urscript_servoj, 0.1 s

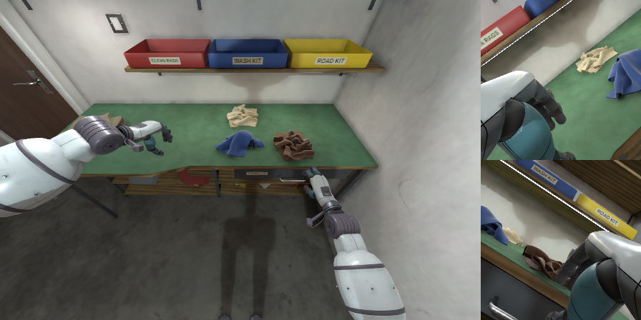R joints 1 19 6 116 21 -14 -2, 617 -321 816, 71 4 -70, 70 4 71, 46, tips 21 25 153, 30 91 155, 6 91 155. L joints 48 68 -35 119 45 -49 33, 687 330 986, 24 -7 -97, -94 25 -25, 47, tips 22 -25 153, 30 -91 155, 6 -92 155. Torso joints 499. Base. Head 0 49. Camera 182 0 1464, 66 0 -75, 0 -100 0
servoj([0.0227, 0.3245, 0.1008, 2.0209, 0.3710, -0.2520, -0.0310]) # right
rq_move(156) # right
set_thumb([0.021, 0.025, 0.153]) # right
set_index([0.030, 0.091, 0.155]) # right
set_middle([0.006, 0.091, 0.155]) # right
servoj([0.8456, 1.1942, -0.6117, 2.0769, 0.7924, -0.8533, 0.5840]) # left
rq_move(155) # left
set_thumb([0.022, -0.025, 0.153]) # left
set_index([0.030, -0.091, 0.155]) # left
set_middle([0.006, -0.092, 0.155]) # left
set_torso([0.499])
set_base([0.000, 0.000, 0.0000])
set_head([-0.0007, 0.8485])

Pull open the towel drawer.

servoj([0.0043, 0.2837, 0.0672, 1.9113, 0.3492, -0.0339, -0.0571]) # right
rq_move(157) # right
set_thumb([0.021, -0.024, 0.154]) # left
set_index([0.030, -0.090, 0.155]) # left
set_base([0.000, 0.000, 0.0001])
